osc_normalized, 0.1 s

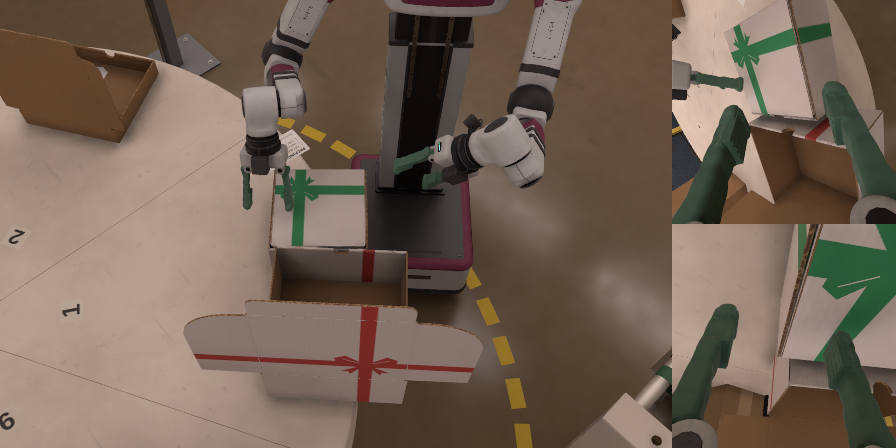R 428 -341 133, 43 4 -90, 5 100 7, 71. L 427 -53 248, -19 -63 -75, -3 77 -64, 61. Camera 1183 -148 1272, -53 -4 -85, -6 100 -1

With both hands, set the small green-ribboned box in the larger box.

[-0.003, -0.083, -0.048, 0.026, 0.021, 0.042, 0.11, -0.012, -0.033, 0.006, 0.004, 0.014, -0.006, 0.02]
